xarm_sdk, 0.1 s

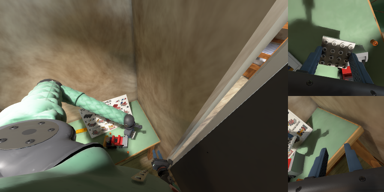R 368 43 74, 74 55 -39, 37 -81 -45, 35. L 401 284 111, 0 0 -100, -100 -8 0, 57. Base. Head 25 45. Camera 131 37 914, 64 30 -71, 42 -91 0
right.set_servo_cartesian([367.7, 43.1, 74.5, -130.7, -53.5, -18.8])
right.set_gripper_position(267)
left.set_servo_cartesian([401.4, 284.2, 111.0, -179.9, -0.1, -85.3])
left.set_gripper_position(437)
base.move(0.0, 0.0, 0.0)
head.move(25.0, 45.0)

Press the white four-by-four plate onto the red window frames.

right.set_servo_cartesian([367.5, 43.4, 74.7, -130.8, -53.4, -18.8])
left.set_servo_cartesian([362.1, 326.7, 133.9, -180.0, 0.1, -75.9])
left.set_gripper_position(360)
head.move(24.9, 45.0)
